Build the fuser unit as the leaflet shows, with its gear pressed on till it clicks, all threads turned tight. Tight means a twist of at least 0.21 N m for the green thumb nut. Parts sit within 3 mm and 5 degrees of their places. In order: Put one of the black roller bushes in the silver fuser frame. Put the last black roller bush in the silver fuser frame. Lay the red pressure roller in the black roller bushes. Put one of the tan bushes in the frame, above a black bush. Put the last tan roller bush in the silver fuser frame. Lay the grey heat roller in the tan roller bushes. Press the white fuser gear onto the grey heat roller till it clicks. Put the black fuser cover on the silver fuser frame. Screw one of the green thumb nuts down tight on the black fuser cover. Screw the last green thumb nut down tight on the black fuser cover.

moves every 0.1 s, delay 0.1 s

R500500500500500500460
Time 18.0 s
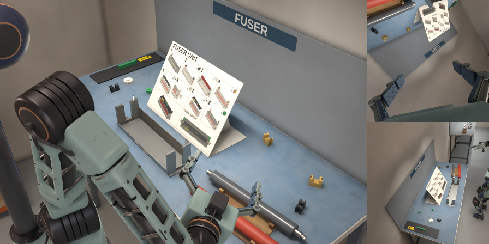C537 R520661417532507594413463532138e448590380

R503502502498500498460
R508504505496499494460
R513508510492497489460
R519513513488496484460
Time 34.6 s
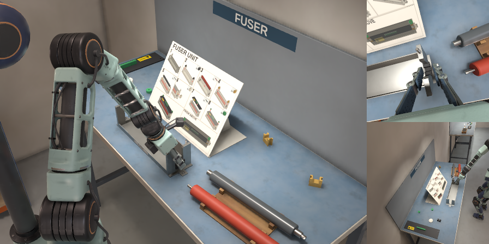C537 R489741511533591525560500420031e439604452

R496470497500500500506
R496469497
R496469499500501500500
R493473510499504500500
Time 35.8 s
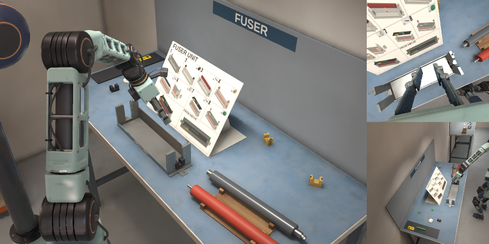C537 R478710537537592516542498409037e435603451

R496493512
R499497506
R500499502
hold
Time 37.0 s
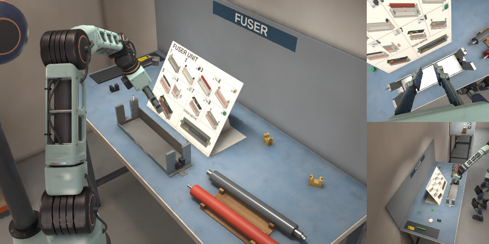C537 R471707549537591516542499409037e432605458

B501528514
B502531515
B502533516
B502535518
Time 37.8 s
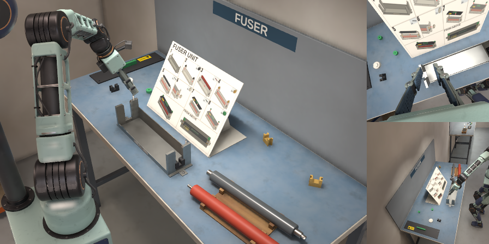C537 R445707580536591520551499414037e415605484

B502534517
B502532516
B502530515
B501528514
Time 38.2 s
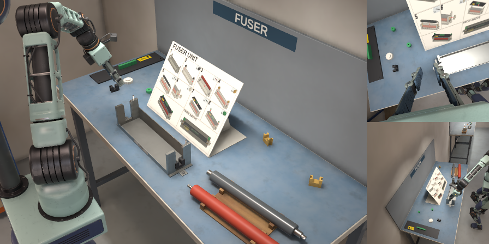C537 R430707594535591522555499417037e405605498

B501524513
B501520511
B502516508
B501512505
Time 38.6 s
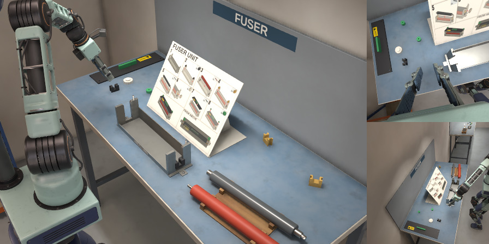C537 R419707604534591523558499419037e397605507

B500506503
R501500499
hold
hold
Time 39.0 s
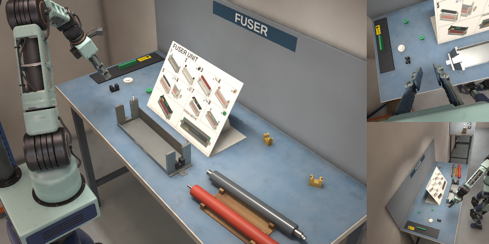C537 R417707606534591523559499419037e395605510

hold
hold
R498504511
R495510524500501500500
R491518535500502500500
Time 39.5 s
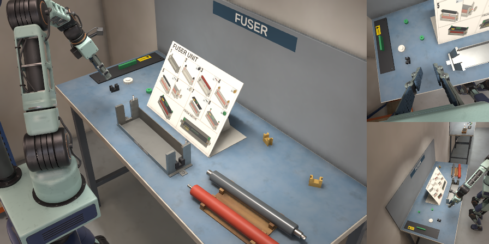C537 R417707608534591523559499419037e395606512

R488523542500502500500
R487527544501502500500
R488530542501503500500
R492534538501503500500
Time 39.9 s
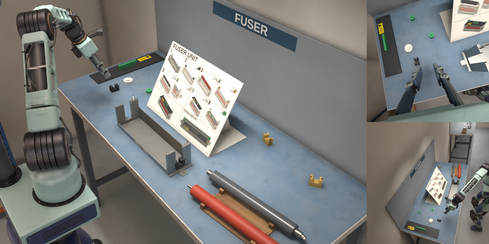C537 R412717625534591521556498417037e392623527

R497536533501503500500
R502530522502503500500
R504522512502503500500
R503511505
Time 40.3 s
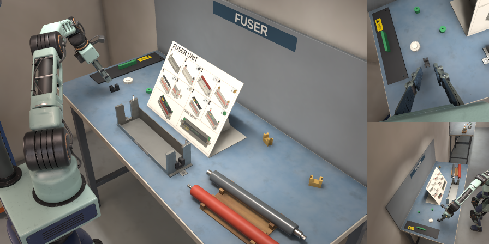C537 R411732639536591520551498414037e392646540

hold
hold
hold
R502507502500499499500
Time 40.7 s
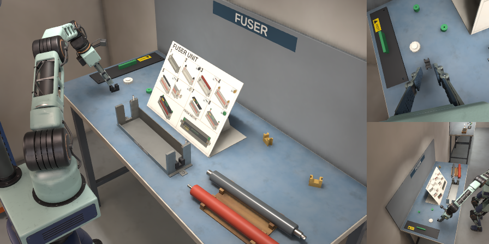C537 R412735640536591520550500413037e392648541

R505514503
R507518504
R507517504
R506516504
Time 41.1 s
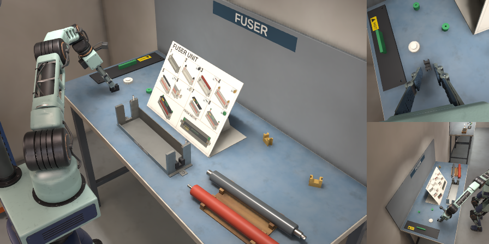C537 R414740641537591520551499414037e393652542

R506515504
R504511503
R503508501
R501503501
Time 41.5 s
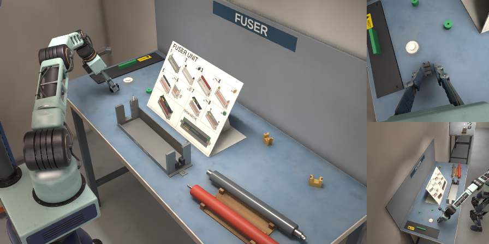C537 R416746642536591520551499414037e395658544

hold
hold
R500500500501500500473
hold
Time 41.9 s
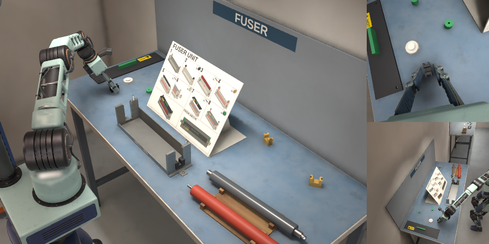C537 R416747643536591520551499414037e395658544

hold
hold
hold
hold
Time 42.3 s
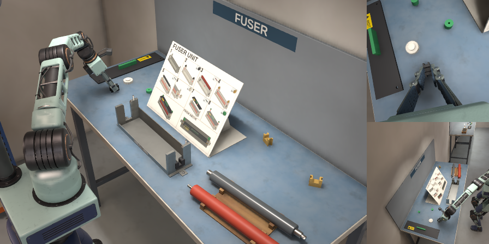C537 R416747643536591521551500414019e395658544

hold
hold
R500488499500499500500
R501476496
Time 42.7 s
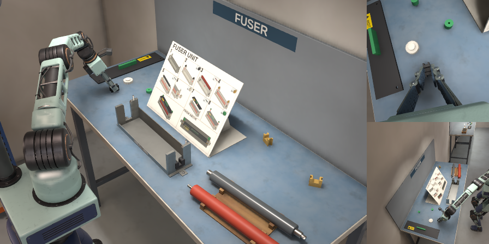C537 R416747643536591521551500414018e395658544

R505466488499498500500
R509465478499498500500
R512466469499498500500
R513470463499498500500
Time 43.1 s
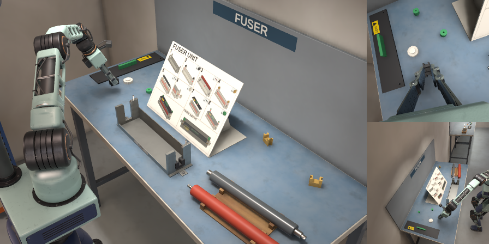C537 R418734638536591522553500415018e395642539

R514475462499497500500
R516478460
R517480458499498500500
R517482458
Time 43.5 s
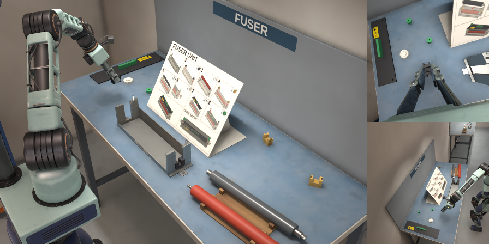C537 R424722621535591524557500418018e396619525

R517484458499499500500
R517486457
R517489457499499499500
R517494457
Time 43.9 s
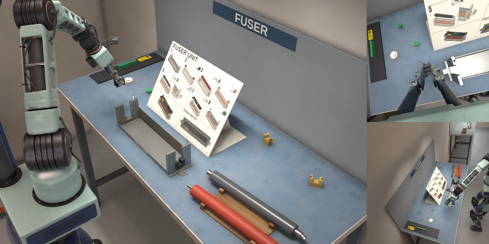C537 R431715602534591525559500419018e399604510

R515502459499501500500
R513509466
R509514479
R504515491
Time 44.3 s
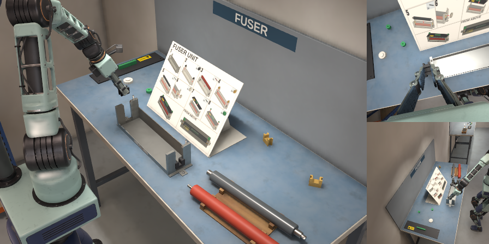C537 R437715584534591525559500419018e401597498

R501510498
hold
R500499500500499500500
R500500500
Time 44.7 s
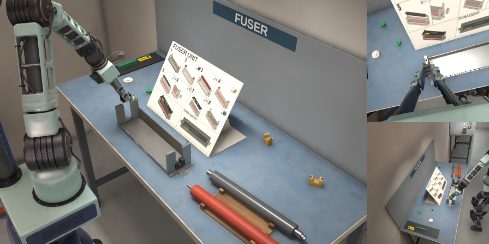C537 R438719582534591524559499419018e401598500

hold
hold
R500502500
R501504500501499500500
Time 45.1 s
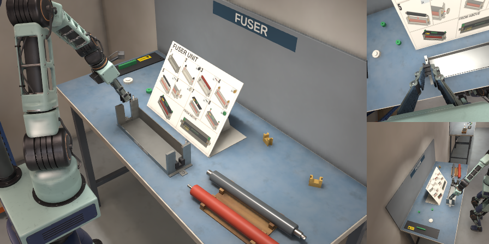C537 R438719582534591524560499420018e401598499

R501505500
R500505500
R500505501
R500504500
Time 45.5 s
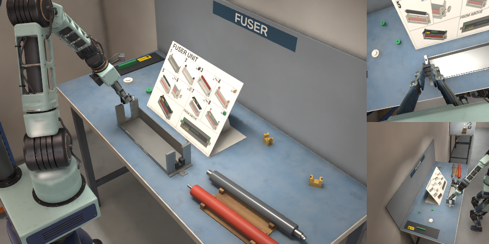C537 R438721582534591526560500420018e401598500

R500504500
R500504500
R500503500
hold
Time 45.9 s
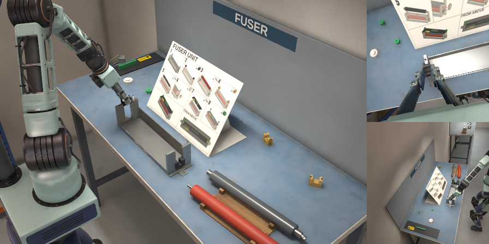C537 R439723582534591525560500420018e401599502

hold
R500509500
R499518500
R500524500
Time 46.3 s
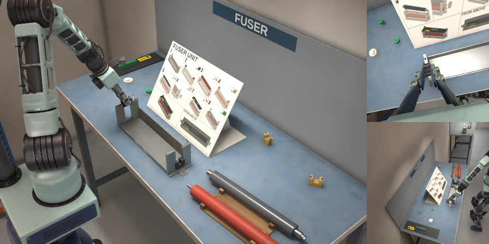C537 R438726582534591526560500420018e400599503

R500523500
R500523500
R500522500
R500518500
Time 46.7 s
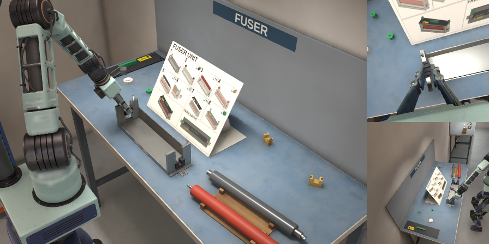C537 R438736582534591525560500420018e398604509

R500514500
R500509500
R500505500
R500503500
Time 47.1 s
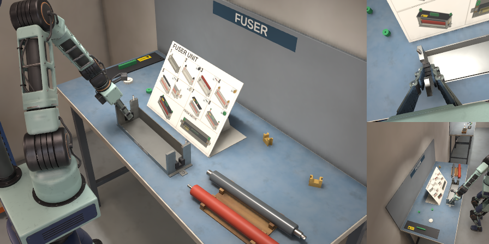C537 R438742582534591526560500420018e396608514

hold
hold
R500500500500500500512
hold
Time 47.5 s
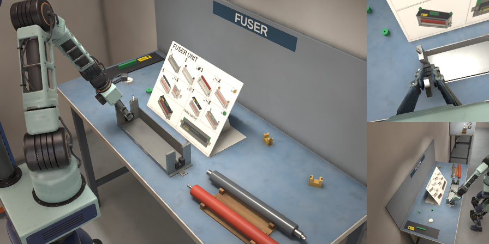C537 R438742582534591525560500420019e396608514

hold
hold
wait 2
R498490499
R497479498
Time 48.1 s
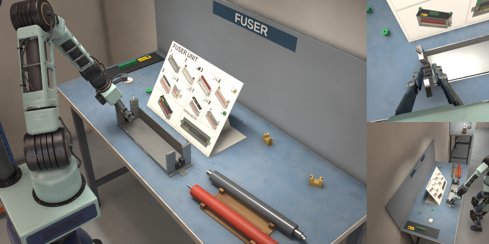C537 R438742582534591525560500420031e396608514

R496472496
R497469497500500500524
R497468498
R499466497
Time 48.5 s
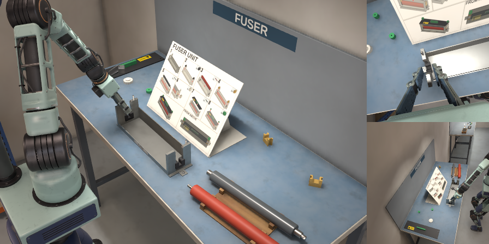C537 R437731581534590526561500420032e398602506

R508465492499503500500
R521466486499507500500
R532473478499510501500
R536484471500511501500
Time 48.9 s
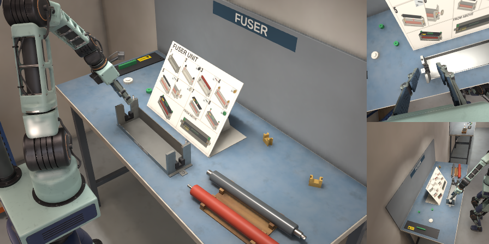C537 R441715577535591524556500417055e402595495

R539490467500512501500
R538493465499513500500
R538496464499513500500
R537498463499513501500
